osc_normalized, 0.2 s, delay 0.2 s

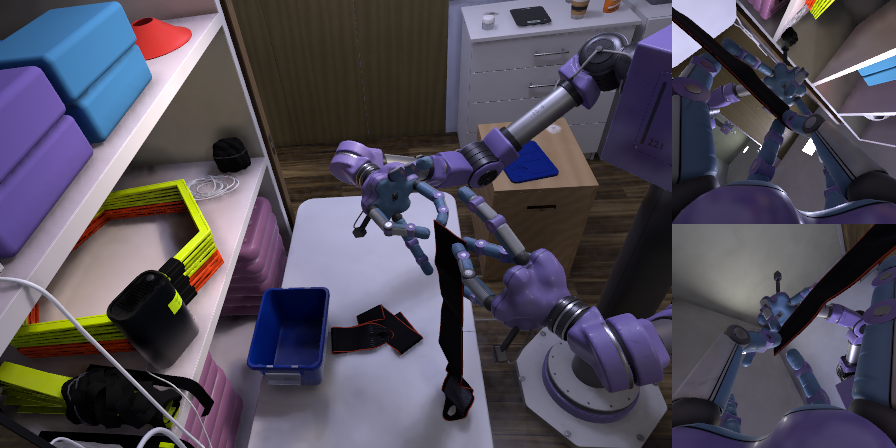R 681 -148 531, 0 100 0, -100 0 1, 18, tips 0 -19 177, 141 0 162, 0 18 176, -142 0 161. L 681 -58 545, 1 -100 -9, 100 1 0, 0, tips 0 10 182, 115 0 177, 1 -8 183, -116 0 177. Camera 1078 303 1140, -30 -66 -69, -83 54 -15

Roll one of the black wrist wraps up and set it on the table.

[-0.004, 0.007, -0.002, 0.000, 0.000, 0.000, 0.72, 0.000, 0.000, 0.000, 0.000, 0.000, 0.000, 0.000, 0.000, 0.000, 0.000, 0.000, 0.000, 0.000, 0.000, 0.000, 0.000, 0.000, 0.000, 1.00, 0.000, 0.000, 0.000, 0.000, 0.000, 0.000, 0.000, 0.000, 0.000, 0.000, 0.000, 0.000]
